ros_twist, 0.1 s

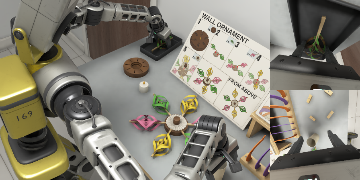R 373 -437 134, 28 -18 -94, -96 -14 -25, 84. L 686 294 25, 39 10 -91, -24 97 0, 63. Base. Camera -127 -742 974, 38 61 -70, 85 -53 0

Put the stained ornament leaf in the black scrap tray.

right_twist: {linear: {x: 0.000, y: 0.000, z: 0.000}, angular: {x: 0.00, y: 0.00, z: 0.00}}
right_gripper: {position: 0.084}
left_twist: {linear: {x: 0.000, y: 0.000, z: 0.000}, angular: {x: 0.00, y: 0.00, z: 0.00}}
left_gripper: {position: 0.058}
cmd_vel: {linear: {x: 0.000, y: 0.000}, angular: {z: 0.00}}
